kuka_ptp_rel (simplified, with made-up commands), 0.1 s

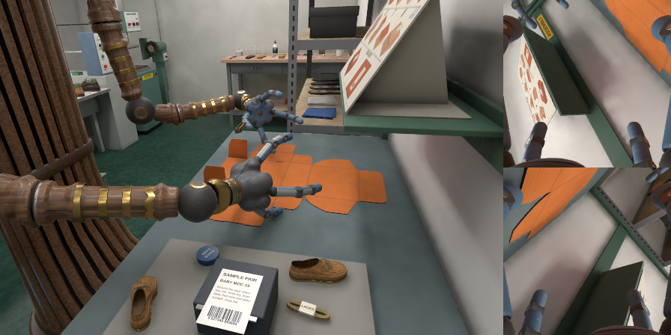R joints 63 36 -94 82 122 -34 -91, 750 -60 113, 49 85 -18, 9 16 98, 189, tips 0 -104 179, 104 0 179, 0 105 179, -104 0 179. L joints -23 5 58 92 80 -85 -81, 676 268 149, 64 -76 -10, -12 2 -99, 189, tips 0 105 179, 104 0 179, 0 -104 179, -105 0 179. Torso joints 472. Base. Camera 855 -794 500, -22 87 -44, 97 23 -4

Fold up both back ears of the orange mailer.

R: GRIP(195.2)
L: PTP_REL {A1 2.58, A2 0.37, A3 -2.66, A4 -0.33, A5 -0.03, A6 0.09, A7 -0.22}
L: GRIP(190.0)
